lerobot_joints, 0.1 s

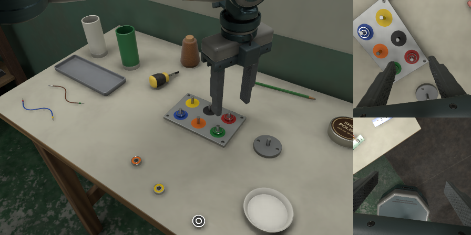R joints 97 7 -82 62 -88 101 -123, 711 4 1017, 0 0 -100, 0 -100 0, 128. L joints 100 58 -116 60 104 -77 104, 659 622 859, 0 0 -100, 97 26 0, 64. Torso joints 644. Camera 453 177 1293, 13 70 -70, 97 -23 -5
{"right_j1.pos": 96.7, "right_j2.pos": 6.5, "right_j3.pos": -81.8, "right_j4.pos": 62.4, "right_j5.pos": -88.3, "right_j6.pos": 100.9, "right_j7.pos": -123.4, "right_grip.pos": 100, "left_j1.pos": 99.7, "left_j2.pos": 57.5, "left_j3.pos": -115.9, "left_j4.pos": 59.5, "left_j5.pos": 103.7, "left_j6.pos": -77.3, "left_j7.pos": 104.4, "left_grip.pos": 50, "t1.pos": 643.6}

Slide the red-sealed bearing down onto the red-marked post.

{"right_j1.pos": 96.7, "right_j2.pos": 6.5, "right_j3.pos": -81.8, "right_j4.pos": 62.4, "right_j5.pos": -88.3, "right_j6.pos": 100.9, "right_j7.pos": -123.4, "right_grip.pos": 100, "left_j1.pos": 105.6, "left_j2.pos": 56.8, "left_j3.pos": -117.0, "left_j4.pos": 61.9, "left_j5.pos": 104.2, "left_j6.pos": -81.7, "left_j7.pos": 107.2, "left_grip.pos": 81, "t1.pos": 643.7}
